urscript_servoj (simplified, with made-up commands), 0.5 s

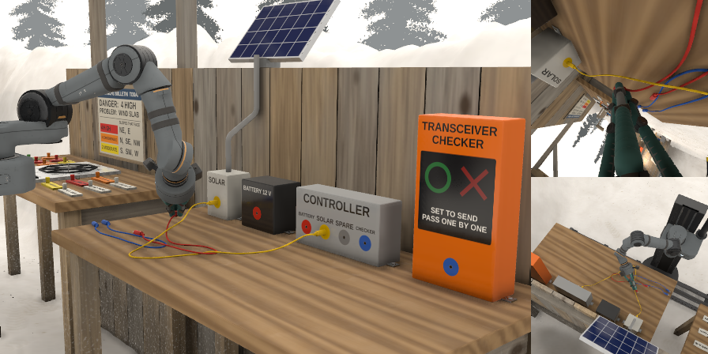R joints -5 66 60 102 30 73 -93, 516 -115 71, 41 67 -62, -31 -53 -79, 9. Torso joints 793. Base. Camera -397 -1595 452, 63 76 -16, 77 -64 0
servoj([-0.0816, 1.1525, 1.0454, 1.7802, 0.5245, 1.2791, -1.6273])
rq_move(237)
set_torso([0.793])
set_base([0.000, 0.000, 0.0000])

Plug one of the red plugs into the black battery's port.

servoj([-0.1990, 1.3416, 1.0082, 1.8823, 0.8854, 1.1482, -1.6042])
rq_move(254)
set_base([0.000, 0.000, -0.0001])
